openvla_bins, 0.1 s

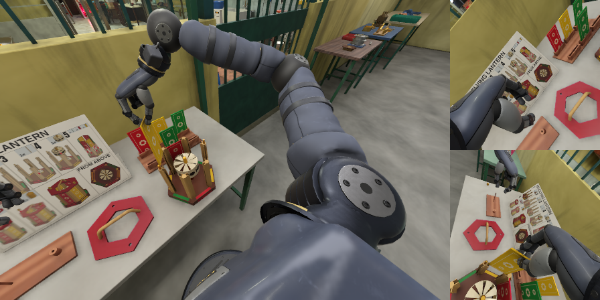R -226 -81 419, -1 75 66, -98 11 -15, 0, tips 15 39 124, 24 54 125, 6 54 125, -10 43 56, -22 42 51. L -463 128 316, 1 66 75, 37 70 -62, 24, tips 15 -27 124, 23 -66 126, 6 -66 125, -10 -40 66, -22 -39 59. Base. Camera 594, 0 -66 -75

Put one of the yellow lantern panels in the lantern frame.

128 129 130 128 128 128 0 128 128 128 128 128 128 128 128 128 128 128 128 128 128 128 128 128 128 128 128 128 65 128 128 128 128 128 128 128 128 128 128 128 128 128 128 128 128 128 128
